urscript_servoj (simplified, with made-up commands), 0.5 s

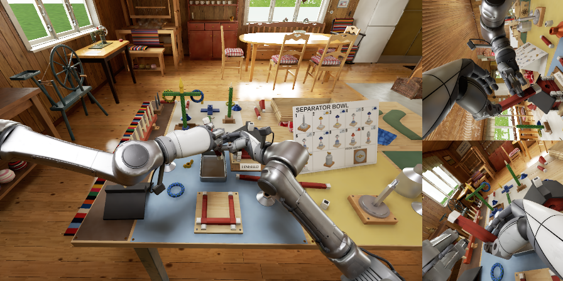R joints 26 25 -28 124 28 -59 100, 629 -21 247, 14 94 -32, 97 -20 -16, 18, tips 16 33 134, 25 67 135, 7 66 135, -11 46 60. L joints 84 61 -102 128 -36 -41 65, 589 10 311, 89 -22 -39, 8 94 -33, 30, tips 15 -28 134, 26 -74 136, 7 -74 136, -11 -44 72. Torso joints 713. Base. Head 0 38. Camera 142 0 645, 79 0 -61, 0 -100 0
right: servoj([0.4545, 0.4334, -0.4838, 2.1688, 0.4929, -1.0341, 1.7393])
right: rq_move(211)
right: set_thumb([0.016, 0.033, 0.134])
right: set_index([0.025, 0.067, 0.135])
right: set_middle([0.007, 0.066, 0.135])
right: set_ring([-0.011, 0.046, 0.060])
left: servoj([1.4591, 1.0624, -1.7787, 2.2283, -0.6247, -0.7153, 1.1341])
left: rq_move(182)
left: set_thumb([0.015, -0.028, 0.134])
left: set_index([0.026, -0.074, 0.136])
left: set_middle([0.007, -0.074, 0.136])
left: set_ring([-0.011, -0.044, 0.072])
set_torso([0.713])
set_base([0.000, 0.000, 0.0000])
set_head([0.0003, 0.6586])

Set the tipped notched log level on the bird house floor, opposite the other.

right: servoj([0.4420, 0.4112, -0.4737, 2.1670, 0.4847, -1.0135, 1.7516])
right: rq_move(247)
right: set_thumb([0.017, 0.054, 0.127])
right: set_index([0.024, 0.058, 0.132])
right: set_middle([0.007, 0.055, 0.130])
left: servoj([1.4586, 1.0632, -1.7781, 2.2283, -0.6250, -0.7148, 1.1346])
set_head([-0.0014, 0.6589])
